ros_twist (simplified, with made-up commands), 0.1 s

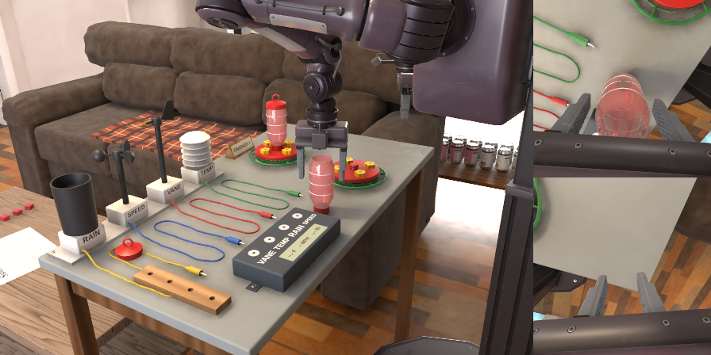R 366 -315 122, 0 0 -100, 54 -84 0, 38. L 325 130 96, 0 0 -100, -87 -50 0, 80. Base. Camera -325 987 577, 63 -66 -41, -73 -68 -4

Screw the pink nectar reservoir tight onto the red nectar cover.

right_twist: {linear: {x: 0.000, y: 0.000, z: 0.000}, angular: {x: 0.00, y: 0.00, z: 0.00}}
right_gripper: {position: 0.038}
left_twist: {linear: {x: -0.004, y: -0.002, z: -0.010}, angular: {x: 0.00, y: 0.00, z: 0.00}}
left_gripper: {position: 0.080}
cmd_vel: {linear: {x: 0.000, y: 0.000}, angular: {z: 0.00}}
